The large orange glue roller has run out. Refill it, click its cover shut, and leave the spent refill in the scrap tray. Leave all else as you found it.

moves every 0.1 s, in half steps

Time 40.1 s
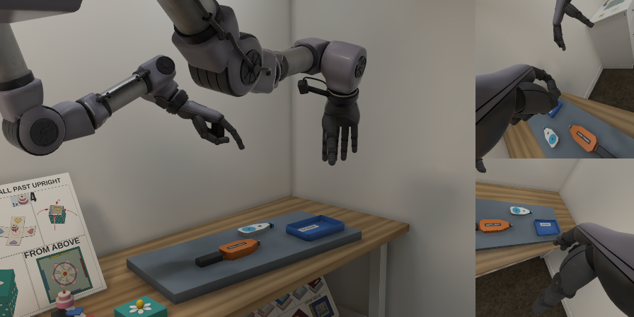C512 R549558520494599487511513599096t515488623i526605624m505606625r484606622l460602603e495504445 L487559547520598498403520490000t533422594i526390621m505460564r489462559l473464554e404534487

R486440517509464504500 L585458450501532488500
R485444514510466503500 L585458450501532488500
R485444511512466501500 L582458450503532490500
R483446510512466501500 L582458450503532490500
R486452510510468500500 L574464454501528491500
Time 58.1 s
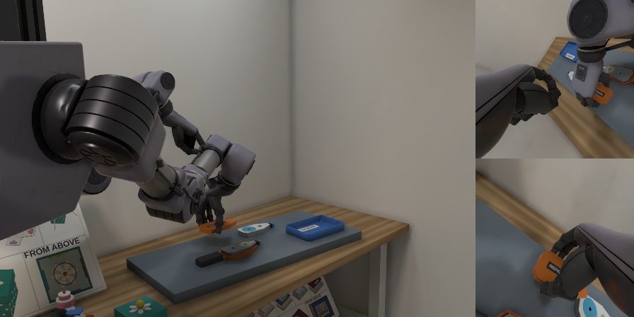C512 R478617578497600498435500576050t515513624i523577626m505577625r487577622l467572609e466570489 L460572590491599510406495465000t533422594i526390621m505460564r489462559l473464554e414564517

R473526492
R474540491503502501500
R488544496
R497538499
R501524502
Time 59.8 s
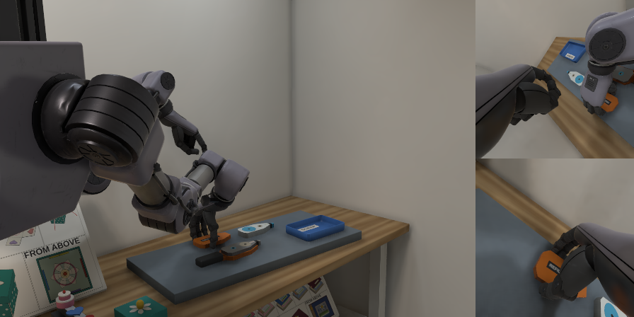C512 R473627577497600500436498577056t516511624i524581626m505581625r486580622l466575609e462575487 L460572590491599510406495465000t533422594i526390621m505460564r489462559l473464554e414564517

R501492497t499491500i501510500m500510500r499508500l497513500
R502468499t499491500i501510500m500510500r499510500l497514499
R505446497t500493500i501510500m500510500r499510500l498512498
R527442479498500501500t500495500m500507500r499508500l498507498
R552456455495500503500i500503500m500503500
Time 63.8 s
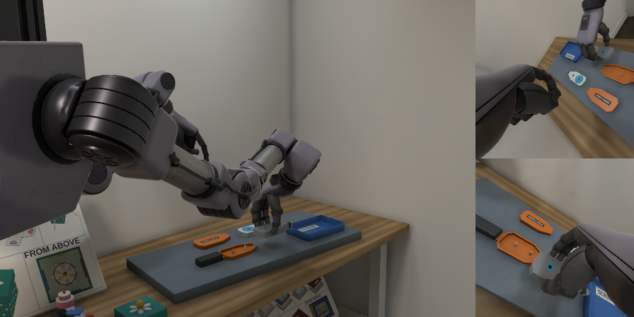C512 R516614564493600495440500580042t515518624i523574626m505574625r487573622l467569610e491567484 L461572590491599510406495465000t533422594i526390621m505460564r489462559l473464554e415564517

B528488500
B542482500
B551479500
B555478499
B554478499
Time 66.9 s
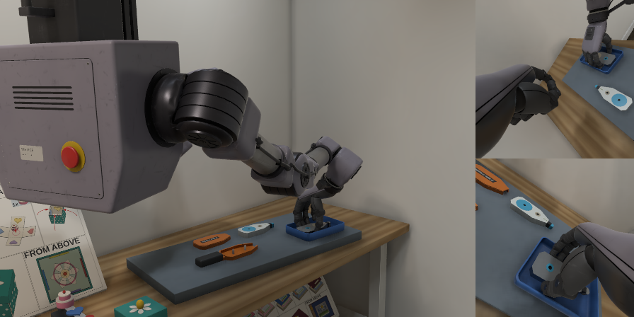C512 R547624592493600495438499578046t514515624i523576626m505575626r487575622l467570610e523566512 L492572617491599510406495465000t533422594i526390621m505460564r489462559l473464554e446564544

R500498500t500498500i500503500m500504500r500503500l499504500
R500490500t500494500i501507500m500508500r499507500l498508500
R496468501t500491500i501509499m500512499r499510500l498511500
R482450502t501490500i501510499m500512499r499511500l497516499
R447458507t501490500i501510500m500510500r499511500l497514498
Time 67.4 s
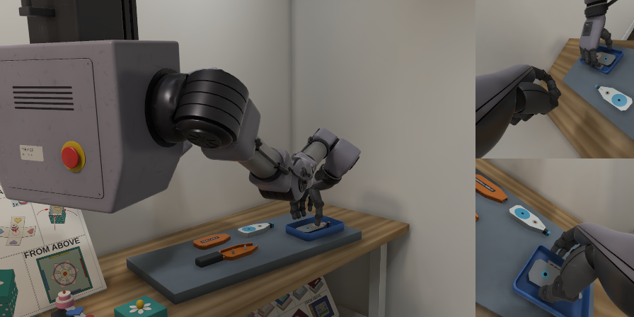C512 R545617592493600496438499579068t515505624i524587625m505589625r486587622l464586609e522568511 L492572618491599510406495465000t533422594i526390621m505460564r489462559l473464554e446564544

R413482511t501491500i501510500m500508500r499510500l498511498
R390496512497500499500l499506498
R388500513
R392500515
R394500514500502500500
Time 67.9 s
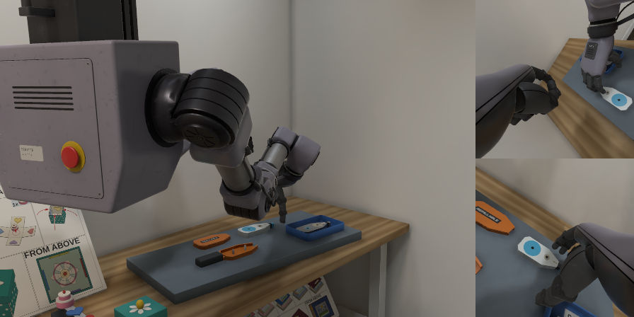C512 R518616595493600495438500579082t515498624i525595625m505595625r485595622l462594607e503577511 L492572618491599510406495465000t533422594i526390621m505460564r489462559l473464554e446564544

R409500511
R428500508l500499501
R462500504
R487500502l500500501
hold
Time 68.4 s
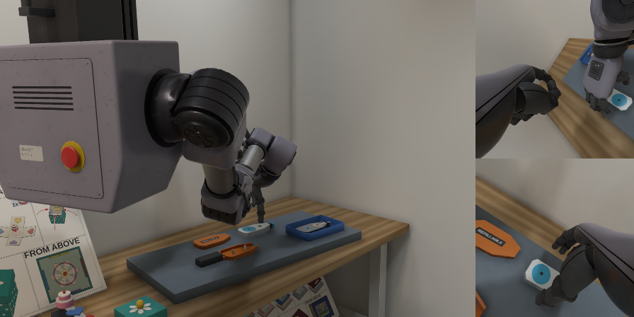C512 R505616597494600495439500579082t515498624i525595625m505595625r485595622l462594607e491579511 L492572617491599510406495465000t533422594i526390621m505460564r489462559l473464554e446564544

hold
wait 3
R497500499
hold
hold
hold
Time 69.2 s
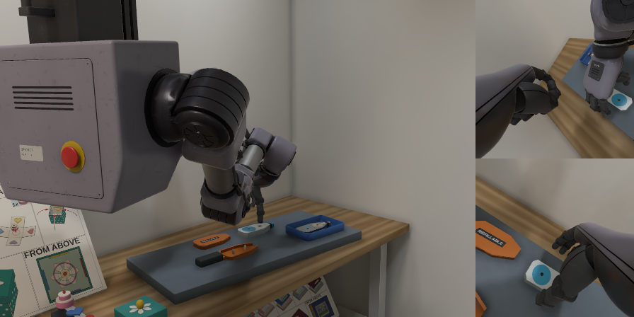C512 R505616597493600495439500579082t515498624i525595625m505595625r485595622l462592608e491579511 L492572617491599510406495465000t533422594i526390621m505460564r489462559l473464554e446564544

R502526499t500503500i500497500m500498500r500499500l500498501
R502550499t500507500i499494500m500494500r500495500l501495502
R501554497t500510500i499491500m500491500r501492500l502492501
R500534500500500500500t500511500i499490500m500489500r501490500l502490501
R501518502t500511500i499489500m500489500r501489500l502490500
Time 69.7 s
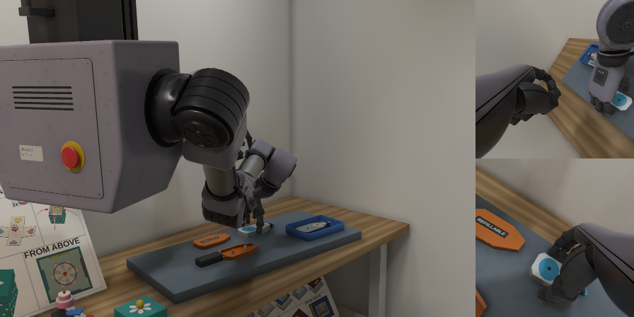C512 R505625596493600495439500579064t515507624i524586625m505586625r486588622l464583610e492581509 L492572617491599510406495465000t533422594i526390621m505460564r489462559l473464554e446564544

Rt500511500i499489500m500489500r501489500l502491500
R500500500t500511500i499489500m500489500r501489500l502490500
Rt500510500i499489500m500489500r501489500l502490500
Rt500498500i500500501m500496500r501494500l501497500
R500496500t501507499i500498499m500501499r500499500
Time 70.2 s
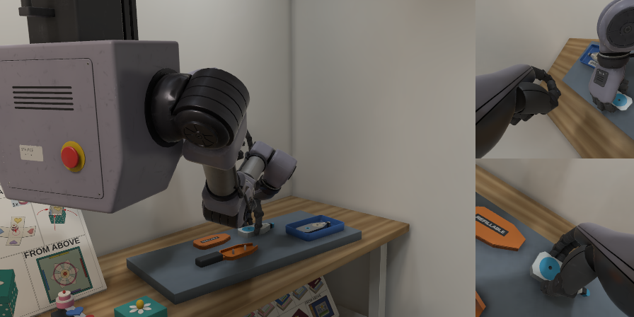C512 R505626597493600495439500579044t515515625i523574626m505573626r487572622l467569610e492581509 L492572618491599510406495465000t533422594i526390621m505460564r489462559l473464554e446564544

R500476500t501517497i500495498m500500499r500498499
R506454498t501524496i499490498m500498499
R533446495t501520496m500496499
R563456489500498500500t501521496i499486498m500493499l500498500
R588478484500496500500
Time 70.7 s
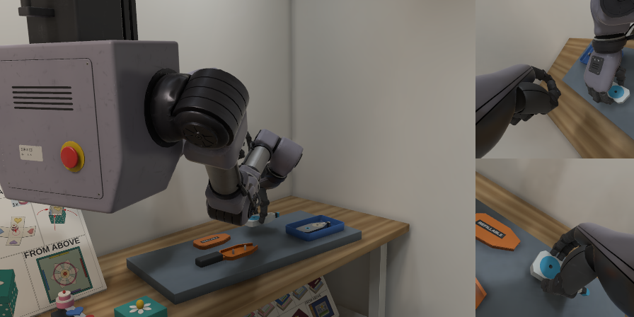C512 R511616595493600495439500579042t516518624i523575625m505575625r487574622l467571610e496579510 L492572618491599510406495465000t533422594i526390621m505460564r489462559l473464554e446564544

R595496484500494500500
R586506485
R567504488498498501500
R536504493
R512500497
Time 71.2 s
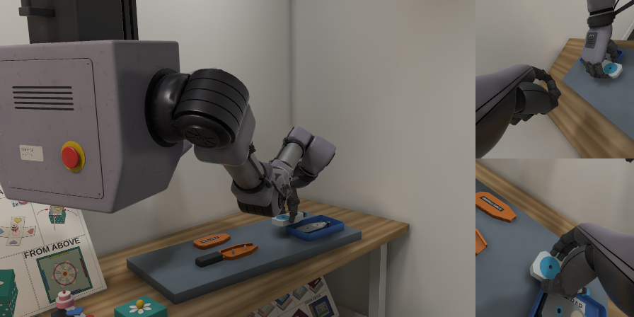C512 R530616592493600494436500577042t515518624i523575626m505574625r487574622l467569610e511576510 L492572617491599510406495465000t533422594i526390621m505460564r489462559l473464554e446564544

hold
hold
B499501500
B492503500
B479507500
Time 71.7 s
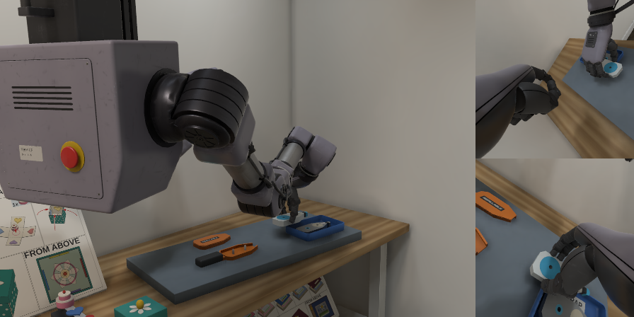C512 R530616592493600494436500577042t515518624i523575626m505574625r487574622l467569610e510576509 L492572617491599510406495465000t533422594i526390621m505460564r489462559l473464554e445564544

B464512500
B452517501
B445519501
R498500501502500499500 B444519501
B445519500
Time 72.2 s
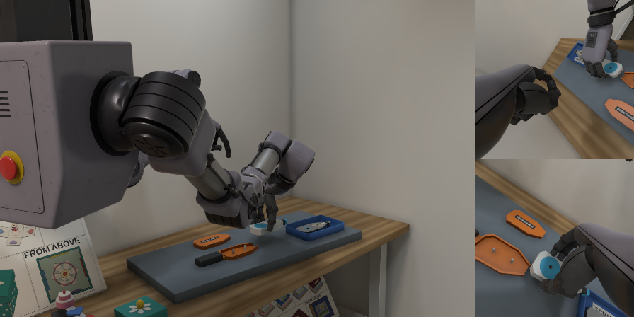C512 R511616574493600494436500577042t515518624i523575626m505574625r487574622l467569610e492576492 L473572599491599510406495465000t533422594i526390621m505460564r489462559l473464554e427564526

B454516500
B465512501
B480507501
R504498502
hold
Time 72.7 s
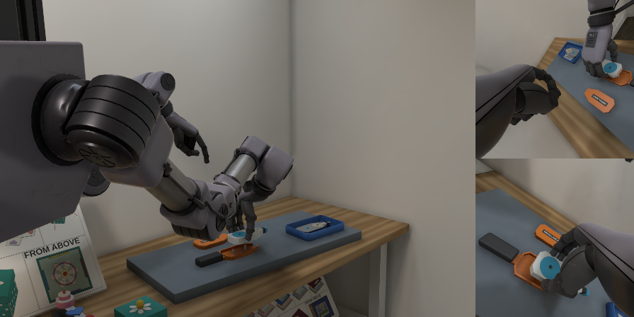C512 R498617562493600494436500577042t515518624i523575626m505574625r487574622l467569610e480576480 L461573587491599510407495465000t533422594i526390621m505460564r489462559l473464554e415564514

hold
hold
hold
hold
hold
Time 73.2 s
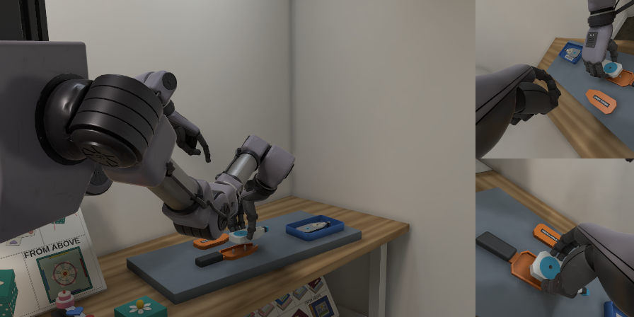C512 R499617563494600495436500577042t515518624i523575626m505574625r487574622l467569610e480576480 L462572588491599510406495465000t533422594i526390621m505460564r489462559l473464554e416564515

R482506488502498499500t502522495i499488498m500493498
R468514478
R467520476502498499500
R479518487
R492518496
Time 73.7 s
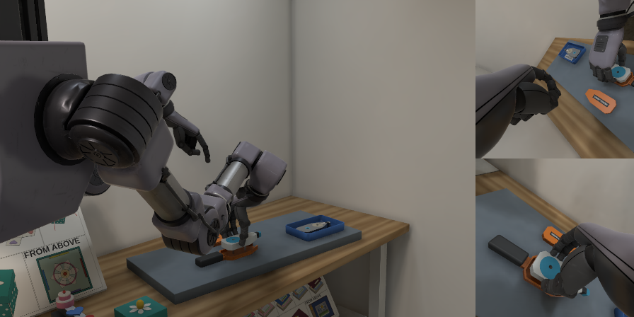C512 R494620559494600496435500576042t515518624i523575626m505574625r487574622l467569610e475582476 L461572588491599510407495465000t533422594i526390621m505460564r489462559l473464554e416564515

R499520498
R500524500
R500522500
R500514500
hold
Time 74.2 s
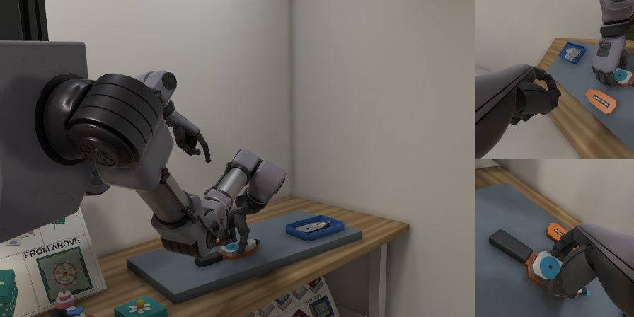C512 R494624559494600496435499576042t515518624i523575626m505574625r487574622l467569610e475583476 L461572588491599510407495465000t533422594i526390621m505460564r489462559l473464554e416564515

hold
Rt501511498i500494499m500497499r500499500
R500502500t499500500i500499500m500499500r500500501
Rt500499500i500501500m500501500r500501500l500501500
hold
Rt500501500i500502500m500502500r500502499l500502500
Rt501500500r500502500l500502500
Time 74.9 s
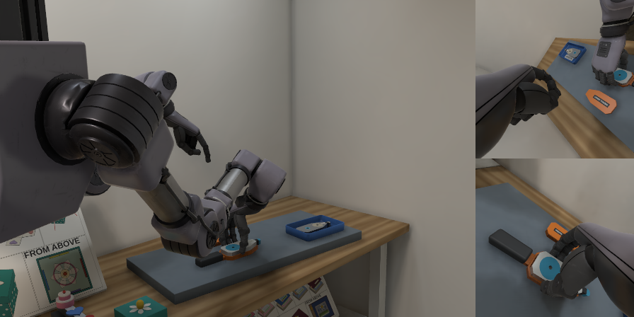C512 R494624559494600496435499576046t515515625i523576626m505575624r487575622l467570610e475583476 L462572588491599510406495465000t533422594i526390621m505460564r489462559l473464554e416564515

R499498498t500496500i500505500m500506501r500505500l499505500
R499492498t500493500i501508500m500511501r499509500l498510500
R498470501t500490500i501510500m500513501r499511500l497516500
R494454509t500490500i501510500m500511500r499512500l497514499
R472460533t500490500i501510500m500510500r499511500l498511498
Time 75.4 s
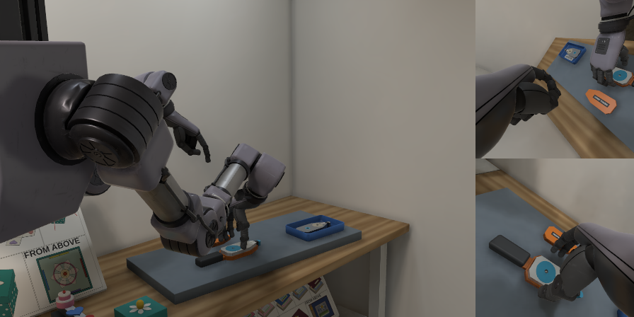C512 R493619559495600496435500576068t515505625i524587626m505589626r486587622l463588609e474582477 L462572588491599510406495465000t533422594i526390621m505460564r489462559l473464554e416564515

R446480556499502498500t500490500i501511500m500510500r499511500l498509497
R430494568501502497500t500491500i501509500m500509500r499509500l498508497
R430500568t500495500l499505498
R442502558
R457502543502502499500
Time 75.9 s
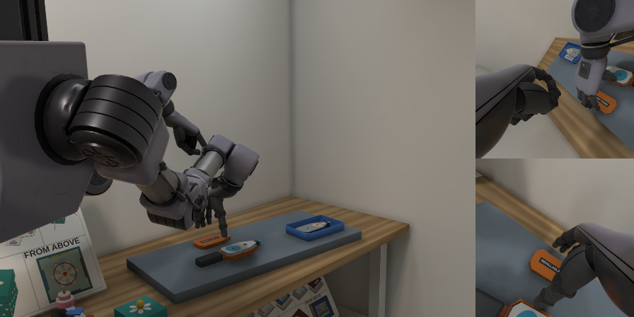C512 R478617575496600495436501577091t515494625i525599626m505600626r484600622l461597606e466571487 L461572588491599510407495465000t533422594i526390621m505460564r489462559l473464554e416564515

R478502524
hold
R500500500
hold
R498506501t500501500m500499500r500499500l500499501
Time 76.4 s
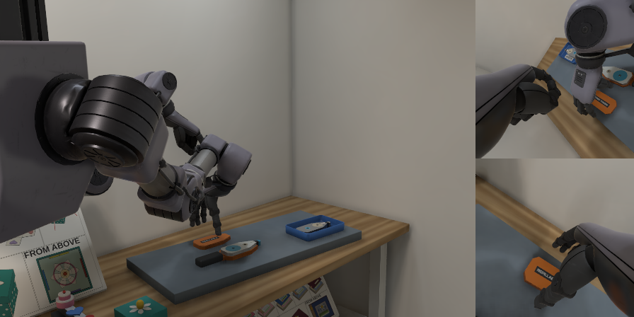C512 R475617578496600496436500577091t515494625i525599626m505600625r484600622l461597606e465569488 L462572588491599510406495465000t533422594i526390621m505460564r489462559l473464554e416564515

R499528503502498499500t500504500i500496500m500495500r500495500l501496502
R498548504503496501500t500507500i499493500m500492500r501492500l501493503
R498548501t500510500i499490500m500490500r501490500l502492503
R500536500500500500500t500510500i499490500m500489500r501490500l502491502
Rt500510500i499490500m500489500r501489500l502490501
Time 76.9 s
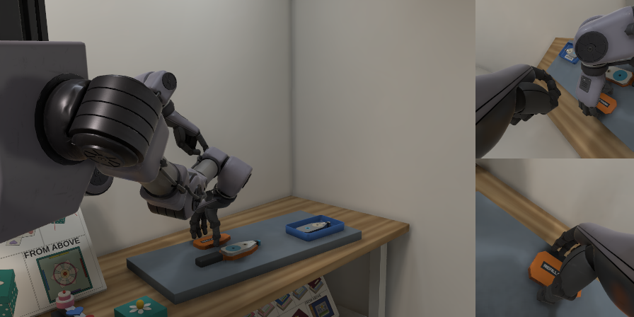C512 R474626578496600497435500576069t515504625i524589626m505589625r485589622l464587609e466568489 L461572588491599510407495465000t533422594i526390621m505460564r489462559l473464554e416564515

R500506500t500510500i499491500m500489500r501489500l502490500
Rt500509500i499491500m500489500r501489500l502490500
Rt500509500i499490500m500489500r501489500l502491500
Rt500504499i500497499m500499499r500499500l500499500
R502496499t501520497i499492499m500498499r500498499
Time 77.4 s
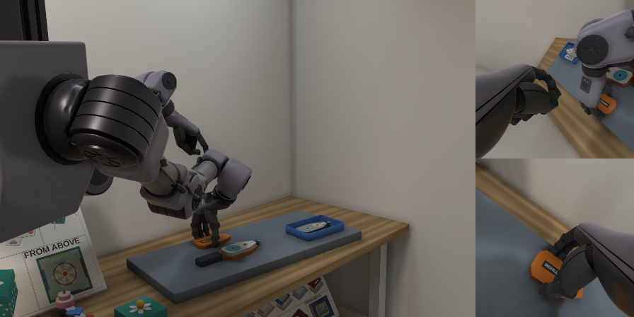C512 R474627578496600497435499576053t515510625i523578626m505578626r487576622l466573610e466568489 L461572588491599510407495465000t533422594i526390621m505460564r489462559l473464554e416564515

R502474499t502536492i499486497m500495498
R507448496t503538490i499482496m500492498r500495499
R534448479t503539489i498477495m500487497l500499500
R566466458m500486497l501496500
R589486443
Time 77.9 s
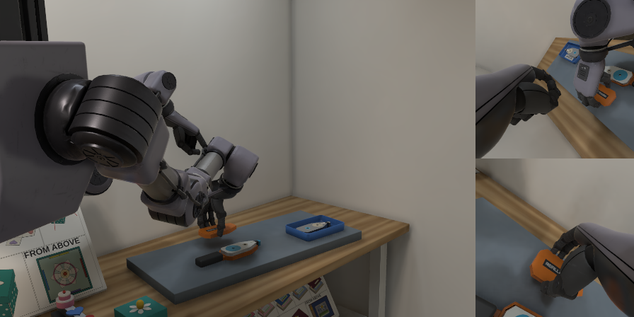C512 R481618574496600497435500576050t515514624i523579625m505579625r486578622l466575610e468572486 L461572588491599510407495465000t533422594i526390621m505460564r489462559l473464554e416564515

R592498440
R583504447
R564504459
R535502477
R513502491
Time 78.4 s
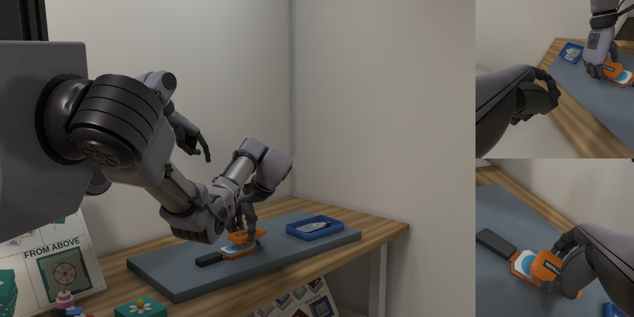C512 R499618563496600497435500576050t515514625i523579625m505579625r486578622l467572610e479578479 L462572588491599510406495465000t533422594i526390621m505460564r489462559l473464554e416564515

hold
hold
hold
Rt504539488
R501500502
hold
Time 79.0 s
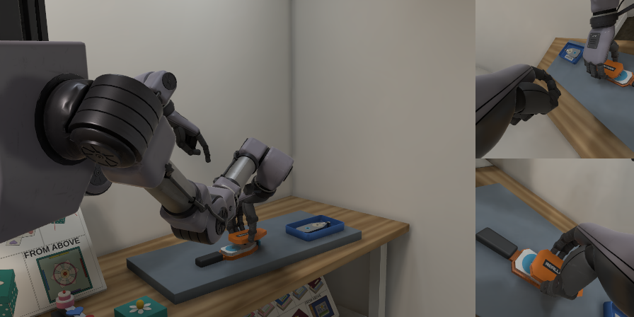C512 R499618563496600497435500576050t515514624i523579625m505579625r486578622l467572610e479578479 L461572588491599510406495465000t533422594i526390621m505460564r489462559l473464554e416564515

hold
hold
R482504488500498500500
R466510475500496500500
R463516474
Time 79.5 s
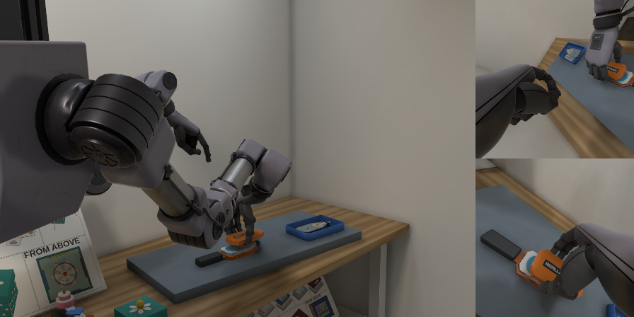C512 R498618561496600497435500576050t515514624i523579625m505579625r486578622l467572610e476581477 L462572588491599510406495465000t533422594i526390621m505460564r489462559l473464554e416564515

R477516484
R492516496
R497520499
R499524498
R499524498
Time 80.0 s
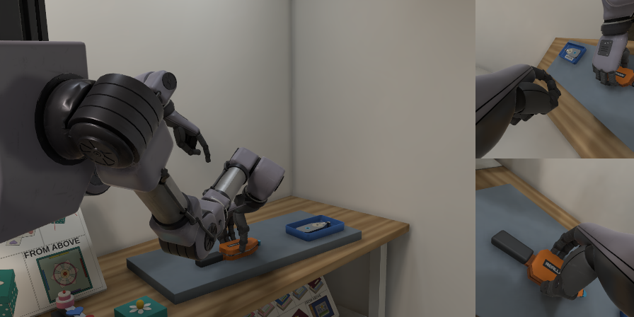C512 R493624558496600497434500575050t515514624i523579625m505579625r486578622l467572610e474584475 L461572588491599510407495465000t533422594i526390621m505460564r489462559l473464554e416564515

R499522496
R498526494
R499526491
R500522493
R499510496
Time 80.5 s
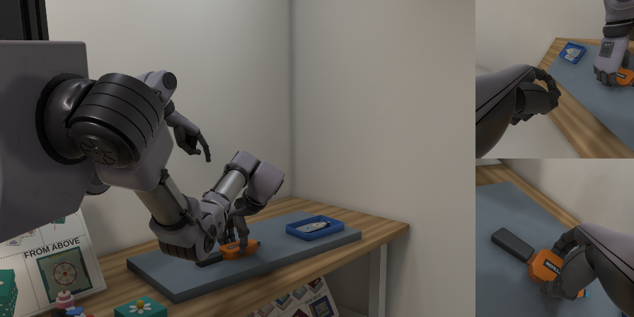C512 R493625558496600498434499575050t515514624i523579625m505578625r486578622l467572610e473584474 L462572588491599510406495465000t533422594i526390621m505460564r489462559l473464554e416564515

R501498497497500499500
R502498499
hold
hold
R500498500t501521497i499488499m500493499r500497500
Rt501500500i500499500m500499500r500499500
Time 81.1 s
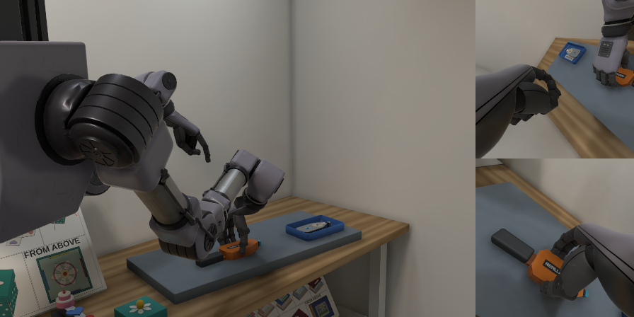C512 R493624558496600497434500575050t515514624i523579625m505579625r486578622l467572610e474584475 L461572588491599510406495465000t533422594i526390621m505460564r489462559l473464554e416564515

R500498500t500499500i500501500m500501500r500501500l500501500
hold
Rt500501500i500501500m500501500r500502500l500502500
Rt500500499i500501500m500501500r500502500l500502500
R500496500t500496500i500505500m500505500r500505500l499505500
R500488500t500492500i501508500m500508500r499508500l498512500
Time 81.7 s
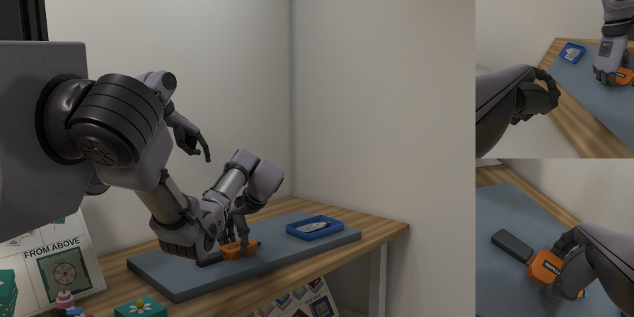C512 R493624558497600497434500575055t515511624i524582626m505581625r486580622l466574610e474584475 L461572588491599510406495465000t533422594i526390621m505460564r489462559l473464554e416564515

R502464499t500491500i501510500m500510500r499510500l497514499
R511438498i501508500m500508500r499508500l498511499
R535420488i500503500m500504500l499506499
R559420477m500501500
R565432475t500500501i500498500
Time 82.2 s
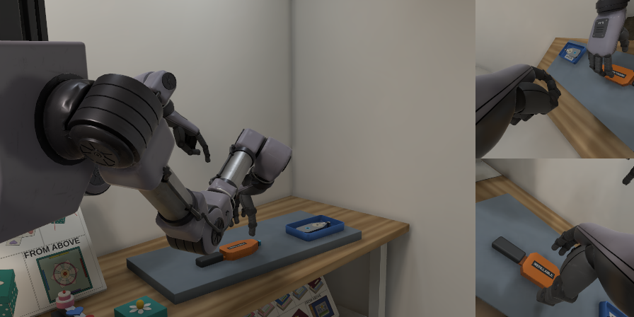C512 R500609556497600497434500575075t515502624i525592626m505592625r485592622l463591608e479581476 L461572588491599510407495465000t533422594i526390621m505460564r489462559l473464554e416564515

R553450479i500499500
R530472487t500501500
hold
hold
R498500501
